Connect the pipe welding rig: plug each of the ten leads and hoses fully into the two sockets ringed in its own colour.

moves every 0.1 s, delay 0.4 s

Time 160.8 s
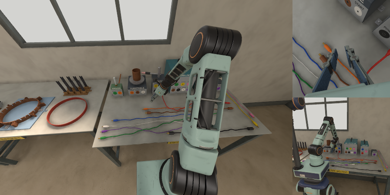C545 R512648396461591516537500593026e543521324 E496546

R495502496500494500500
R498501499500498500500
hold
hold
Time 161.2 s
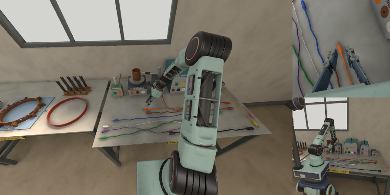C545 R502652388458591498497500600026e543526328 E496546

R500506500
R501512499
R500521499
R500525499
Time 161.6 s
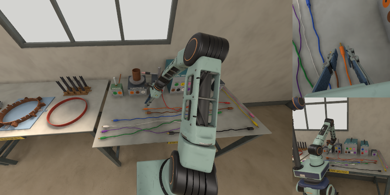C545 R501652387458591497493500600026e542526329 E496546

R500523499
R500518500
R500511500
R500506500
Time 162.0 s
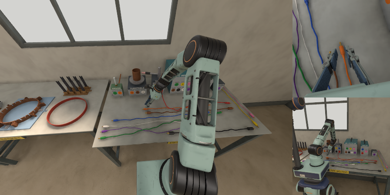C545 R501657387458591497493500600026e543529331 E496546

R500502500
R500500500500499500500
R500500500500499500474
hold
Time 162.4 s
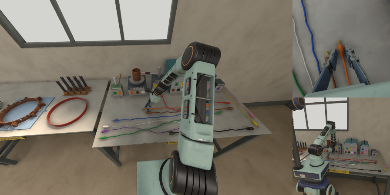C545 R501666387458591497493500600026e545534335 E496546

hold
hold
hold
hold
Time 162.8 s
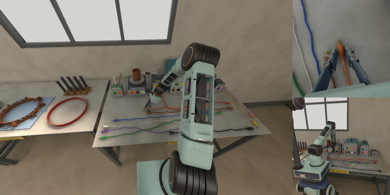C545 R501666387458591497492500600019e545534335 E496546

hold
hold
R499496500500501500500
R496490501500503500500e493492495
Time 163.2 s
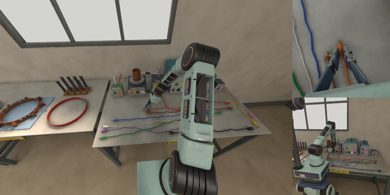C545 R501666387458591497492500600015e545534335 E496546

R490479503500508500500
R482471505500514500500
R472469509500521500500
R463474512499527500500
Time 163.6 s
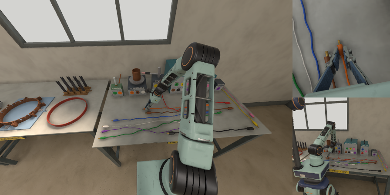C545 R501665387458591497493500600014e543533334 E496546

R457484514499530500500
R454491515500531500500
R453496515501531499500
R453497515501532499500
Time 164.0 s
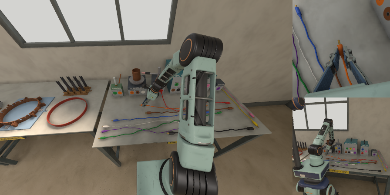C545 R493654390458591506514500599014e538525329 E496546

R453497515501532499500
R454498515500532500500e431511479
R452498515500532500500e430519476
R454499516501531499500e431527474
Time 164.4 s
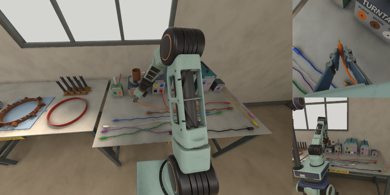C545 R474649396465591523555500583014e519521324 E496546

R457501517501529499500
R464505517501525500500
R473511517501519500500
R482514516501513500500
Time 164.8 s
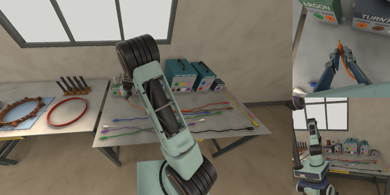C545 R451648403481591537590501544014e482529313 E496546

R490513513501507501500
R496508508501503501500
R499504504
R500502501500501500500
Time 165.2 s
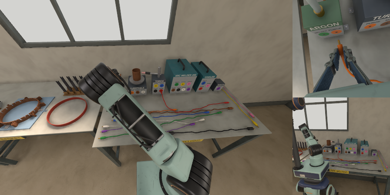C545 R438650410495591541599499514014e467542309 E496546

hold
hold
R502501503
R504502506
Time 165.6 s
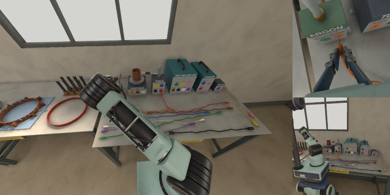C545 R435654413497591542600500507014e464550311 E496546

R503502507
R500500505
R499500505
R500500506
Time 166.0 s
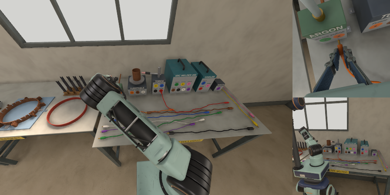C545 R435654414497591542600500506014e464550312 E496546

R500500509
R499499511501500501500
R500499513502500501500
R500498516504500501500
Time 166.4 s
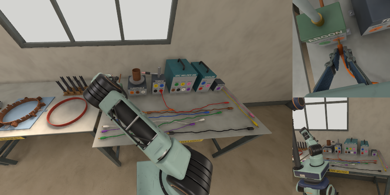C545 R436655416497591542600500507014e465552314 E496546

R501497516505500500500
R501496519506500501500
R501496521506500501500
R501495522
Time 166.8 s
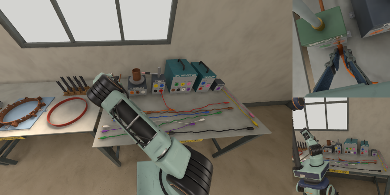C545 R436655420497591542600500506014e465554316 E496546

hold
R502495518506501501500
hold
hold
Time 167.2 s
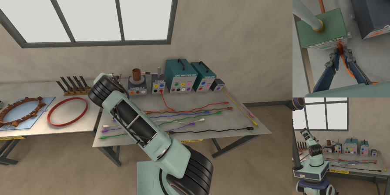C545 R436655421497590543600500506014e465555318 E496546

R501497510502500500500
R500499502500500500512
R500500501500500500500
hold
